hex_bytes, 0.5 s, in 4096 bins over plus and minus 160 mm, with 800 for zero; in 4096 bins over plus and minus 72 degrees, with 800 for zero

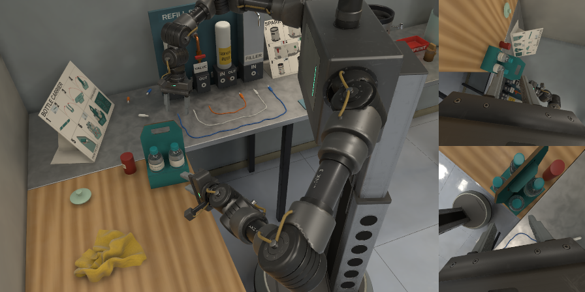R -208 889 1224, -7 97 -22, -95 -1 30, 68. L -141 863 818, -59 37 71, -24 -93 29, 36. Base. Camera 1144, -3 66 75, 100 5 0

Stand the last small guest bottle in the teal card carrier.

5D96035697FC8018045C2800800800800800800AD5800800800
